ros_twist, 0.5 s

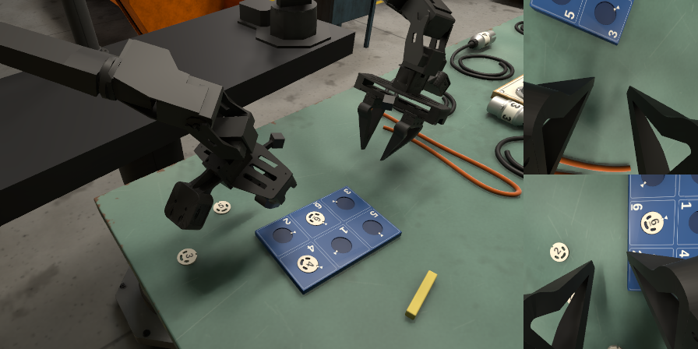R 488 -39 45, 3 41 -91, 100 4 5, 38. L 540 163 55, -3 -36 -93, -100 7 0, 38. Camera 786 -318 444, -56 51 -66, 68 73 -2

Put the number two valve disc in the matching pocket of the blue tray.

right_twist: {linear: {x: -0.145, y: 0.047, z: -0.035}, angular: {x: -0.04, y: 0.11, z: 0.95}}
right_gripper: {position: 0.038}
left_twist: {linear: {x: 0.000, y: 0.000, z: 0.000}, angular: {x: 0.00, y: 0.00, z: 0.00}}
left_gripper: {position: 0.038}
